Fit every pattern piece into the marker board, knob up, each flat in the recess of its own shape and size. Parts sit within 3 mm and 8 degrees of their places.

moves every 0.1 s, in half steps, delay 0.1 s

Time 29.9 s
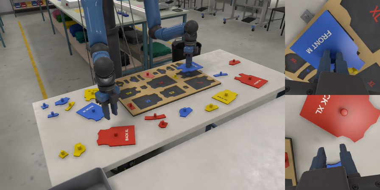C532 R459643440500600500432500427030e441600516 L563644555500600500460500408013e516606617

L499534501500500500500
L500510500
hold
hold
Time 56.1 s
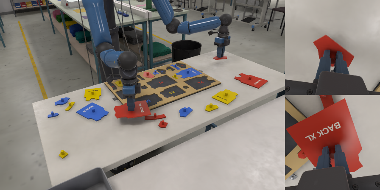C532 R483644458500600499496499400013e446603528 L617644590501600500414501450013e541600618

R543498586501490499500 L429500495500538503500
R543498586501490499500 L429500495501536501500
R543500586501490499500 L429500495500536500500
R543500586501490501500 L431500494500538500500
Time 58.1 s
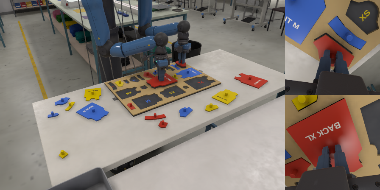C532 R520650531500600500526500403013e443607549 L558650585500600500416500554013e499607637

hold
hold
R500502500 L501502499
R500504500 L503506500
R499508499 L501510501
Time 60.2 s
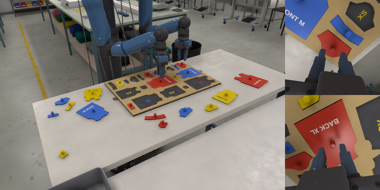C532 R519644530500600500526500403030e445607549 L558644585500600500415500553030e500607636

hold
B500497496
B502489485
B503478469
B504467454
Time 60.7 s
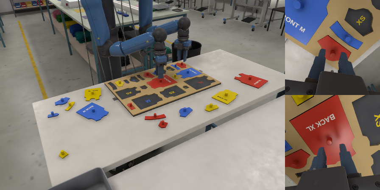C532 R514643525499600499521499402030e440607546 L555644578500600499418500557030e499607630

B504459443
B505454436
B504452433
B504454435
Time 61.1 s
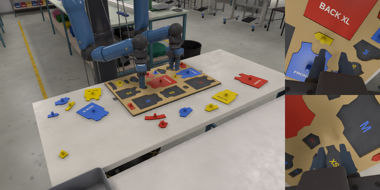C532 R484644498500600500502500400030e416607534 L534644542500600500430500571030e490607606

B503459442
B503467452
B502477465
B502488481
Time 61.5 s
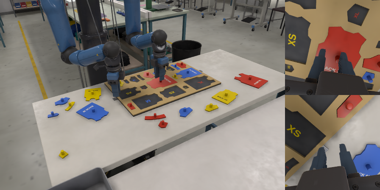C532 R457644483500600500487500401030e396607529 L514644519501600500442500581030e480607589

hold
hold
hold
hold
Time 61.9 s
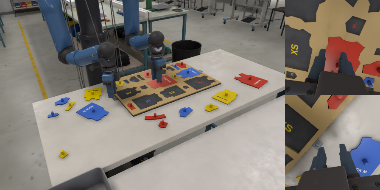C532 R457644483499600500486500401030e395607529 L514644519500600500442500582030e480607588

R496500498
hold
hold
hold
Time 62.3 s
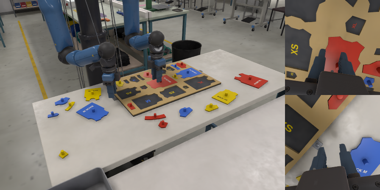C532 R456644483500600500486500401030e395607529 L513644518500600500442500582030e480607588

hold
hold
R494500489 L499500488
R486500472 L499498473
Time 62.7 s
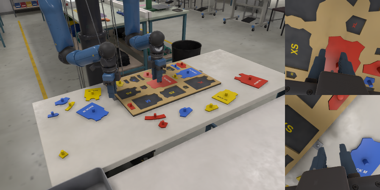C532 R456644482499600500486500401030e395607529 L513644518500600500442500582030e480607587

R478500451 L499498452
R469500432 L501500433
R465500417 L502500420
R462500409 L503500414
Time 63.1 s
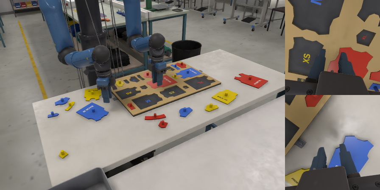C532 R450644468500600500486500401030e397606524 L513644504500600500442500582030e485607575

R458498407 L502498411
R457498409 L499498412
R458498407 L500498410
R458498407 L500498410
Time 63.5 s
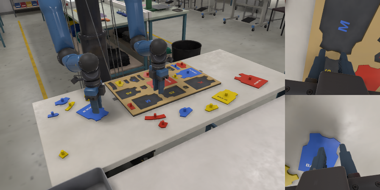C532 R440644447500600500486500401030e399603513 L514644484500600500442500582030e490604558

R460500408 L502498411
R460500408 L502500411
R460498408 L501500413
R458498407 L499498412
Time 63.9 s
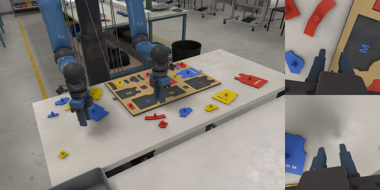C532 R431644426500600501486500401030e401598499 L514644464500600500442500582030e494598540

R457498409 L500498410
R459498410 L501498413
R463498416 L501498419
R467500426 L501500428
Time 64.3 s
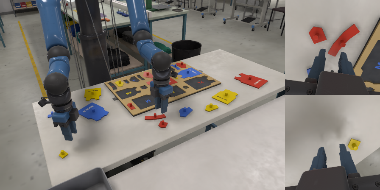C532 R422644406500600500486500401030e400588483 L514644445500600500442500582030e496586523

R478512446 L501512448
R486522468 L501524468
R493518486 L501518487
L501504498
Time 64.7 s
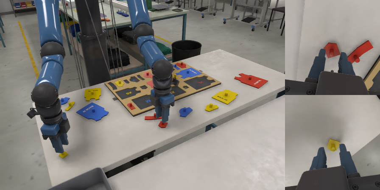C532 R418647398500600500486500401030e400582475 L514648437500600500442500582030e498577514

hold
hold
hold
hold
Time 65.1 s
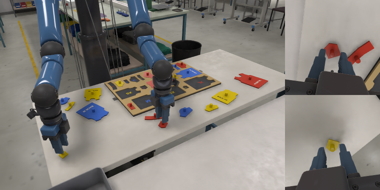C532 R418647398500600500486500401030e400582476 L514648437500600500442500582030e498577514

R502512501 L498512499
R503524503 L497524501
R503526503 L497526501
R501524503 L500522500
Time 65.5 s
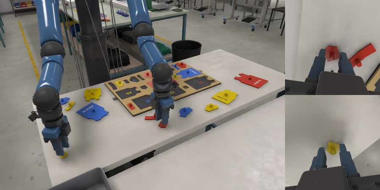C532 R419651398499600500486500401030e400582475 L514652437500600500442500582030e498576513

R499518502 L500516500
R500510500 L499510502
L500504500
L500502500
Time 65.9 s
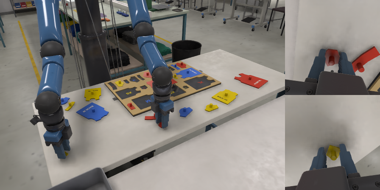C532 R419654398499600500486500401030e400581475 L514655437500600500442500582030e498575512

hold
R500500500500500500470 L499498502500500500470
hold
L500500500
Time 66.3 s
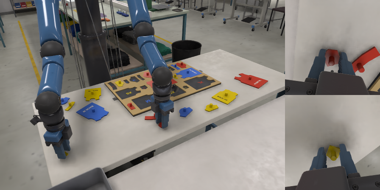C532 R419654398499600500486500401030e400581475 L514654437500600500442500582020e498575513

hold
hold
hold
hold
hold
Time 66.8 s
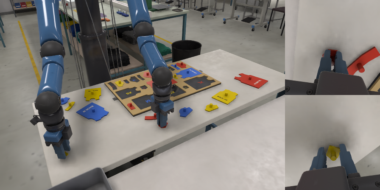C532 R419654398500600500486500401023e400581475 L514655437500600500442500582011e498575512

hold
hold
R499494502 L500496500
R499476502 L500476500
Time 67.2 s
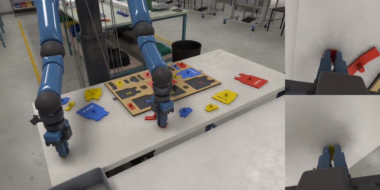C532 R419654398500600500486500401011e400582475 L514654437500600500442500582011e498575512

R500456500 L499456502
R500452500 L499452502
R499460502 L499458502
R499476502 L499476502
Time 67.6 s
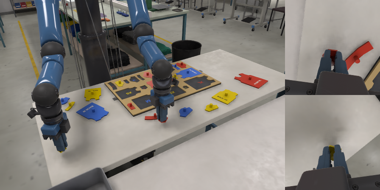C532 R419645398500600500486500401011e400583476 L514645437500600500442500582011e497578515

L500494500
hold
hold
hold
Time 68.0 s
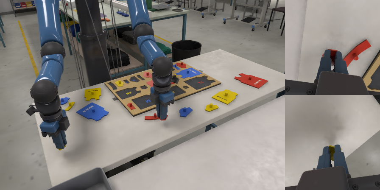C532 R419644398499600500486500401011e400583476 L514644437500600500442500582011e497578515

B499505498
B496516495
B493527492
B491537490
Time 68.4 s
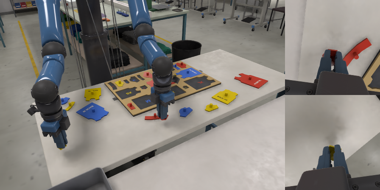C532 R420644402500600500485500401011e403583480 L516644439501600500444500583011e501578517

B490545488
B489550487
B489552486
B488552485
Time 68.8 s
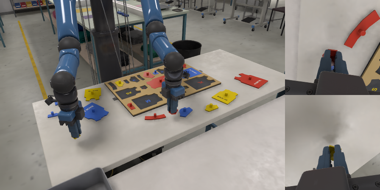C532 R433643416499600500481500402011e417583494 L530644449500600500447500585011e517578528

B489549485
B490544487
B492537490
B493528492
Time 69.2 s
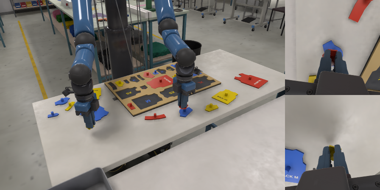C532 R443643428499600500477500403011e431583507 L541644457500600500450500587011e531578536

B496518495
B498508498
hold
hold
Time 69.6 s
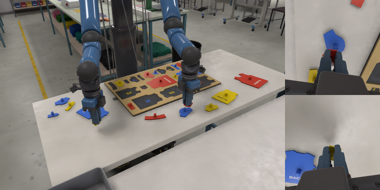C532 R445643431499600500476500403011e434583510 L544644459500600500451500587011e535578538

hold
hold
hold
hold
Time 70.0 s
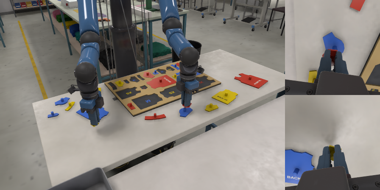C532 R445644431500600500476500403011e434583510 L543644459500600500451500587011e535578538

hold
hold
hold
R510500509 L498498512500496500500
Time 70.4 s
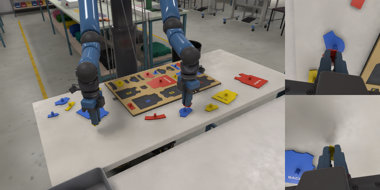C532 R445644431500600500476500403011e434583510 L544644459500600500451500587011e535578538

R525498521500502500500 L499498529500492500500
R548498534500504500500 L499500554500488500500
R566498549500506500500 L498500577500482500500
R577498561500506500500 L497500594500476500500
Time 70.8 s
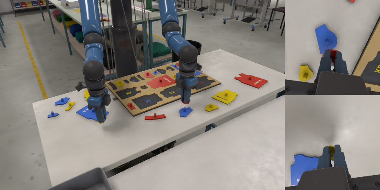C532 R455644438499600500473500404011e438587516 L543644470500600500443500582011e534588550

R584498565500506500500 L495500599500474500500
R588500566500506500500 L495500601502474501500
R586502566500508500500 L495500601502472501500
R586502566501508498500 L496500604502472501500
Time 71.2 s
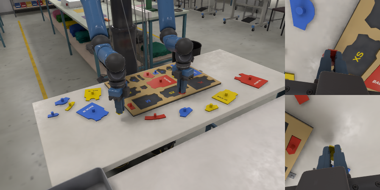C532 R474644452499600499468499405011e444593526 L542644492500600499427501569011e532600570

R586500566501506498500 L496502604502474501500
R588500566502506501500 L495502601502474501500
R588500566502506501500 L495500601500474500500
R586500566501506498500 L494500603500474500500
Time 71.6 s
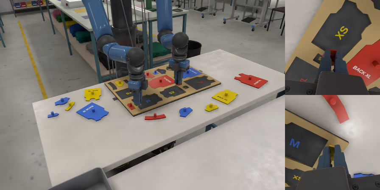C532 R493644467499600500463500407011e450595533 L541644514500600499415500553011e530606591

R586500566501508498500 L495500601502474501500
R589498564500508500500 L497500602502474501500
R589500564500506500500 L497500602502474501500
R586500566501506498500 L495502601500472500500
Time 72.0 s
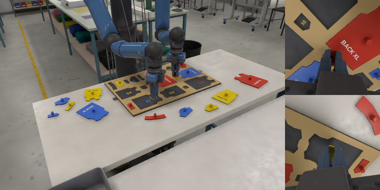C532 R513644481499600500458499409011e458595538 L540644537500600500406500535011e526607613

R586500566501506498500 L495502601500472500500
R586498566500506500500 L495500599502474501500
R586500566500508500500 L493500599502476501500
R587500564501508498500 L495500593500476500500
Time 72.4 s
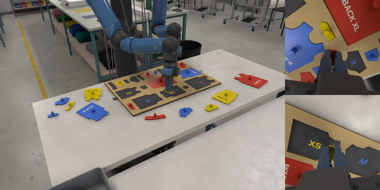C532 R532644496499600500453499411011e468591542 L539644560500600500401500515011e520602636

R587500564501506498500 L497500581501478498500
R582500560501506498500 L498500558501484498500
R571500552500506500500 L498500537502490501500
R551506537500504500500 L499500516
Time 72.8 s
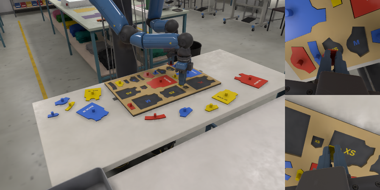C532 R550644509499600500449499414011e479585545 L538644573500600500400500502011e514595649

R531514522501502498500 L499500504
R513524511
R503530503
R498520499
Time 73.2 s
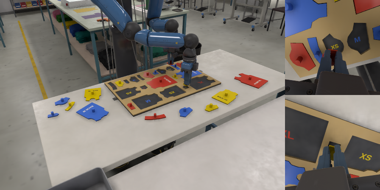C532 R554649513499600500448500414011e482583546 L538644574500600500400500501011e513595649

R498506499
hold
hold
R500502500
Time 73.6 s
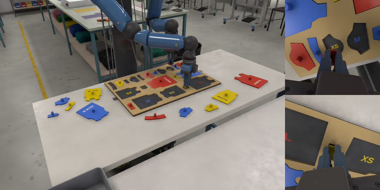C532 R554650513500600500448500414011e482583546 L538644574500600500400500501011e513595649

R498506499
R498508499
R500510500
R500508500
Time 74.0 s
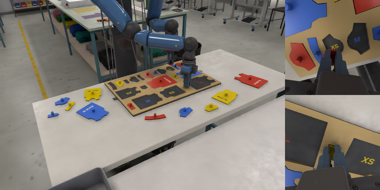C532 R554652512500600500448500414011e482583546 L538644574500600500400500501011e513595649

R500504500500500500519
R500502500
hold
hold
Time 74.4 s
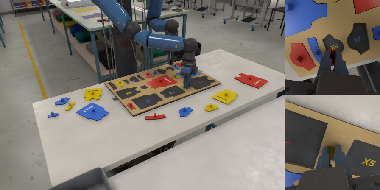C532 R554653512500600500448500414027e482582546 L538644574500600500400500502011e513595649

hold
hold
R500496500
R500482500
R498466499
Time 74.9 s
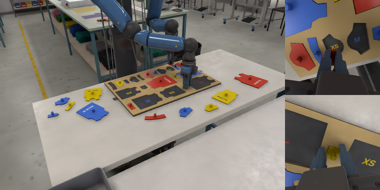C532 R554652512500600500448500414030e482583546 L538644574500600500400500502011e513595649

R487458496500502500500
R471462491 L498500499
R449476482500504500500 L494500494
R429492473499506502500 L488500484
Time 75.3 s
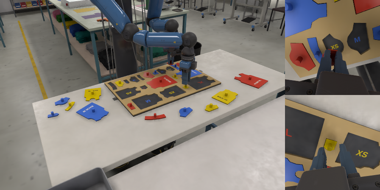C532 R550644511500600500447500415030e476587546 L538644574500600500400500502011e514595649

R414500466499508502500 L478498470
R407500462500510500500 L469498459
R405500463502508501500 L462500450
R403502462502508501500 L459500445
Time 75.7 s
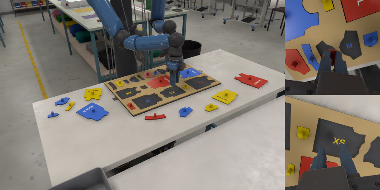C532 R530643503500600500442500419030e462596547 L532644566500600500400500502011e525599643

R403500462499508502500 L458498442
R403500462499508502500 L457500444
R405500463500510500500 L457500444
R405500463500510500500 L458498442
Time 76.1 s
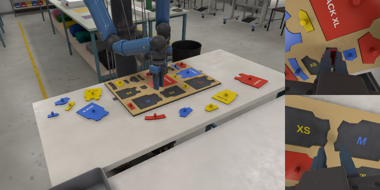C532 R509643495500600500437500423030e450601548 L523644554500600500400500501011e531604629

R405500463499508502500 L459498445
R405500461499508502500 L459500445
R403500462499508502500 L458500442
R405498463499510502500 L457498444
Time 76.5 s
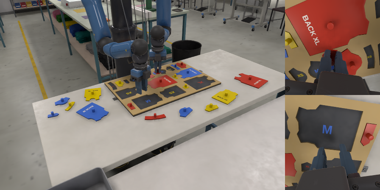C532 R487643486500600500432500427030e441603549 L514644541500600500400500501011e530607614

R405498463500510500500 L459498445
R403500462500508500500 L459498445
R403500462499508502500 L457500444
R405498461499508502500 L457500444
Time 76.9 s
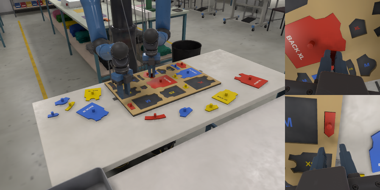C532 R466643478500600500427500432030e434604549 L504644528500600501400500502011e526607600

R405498463499508502500 L462498448
R407500464499508502500 L467500454
R412500465499508502500 L475506467
R422502468500508500500 L485512481
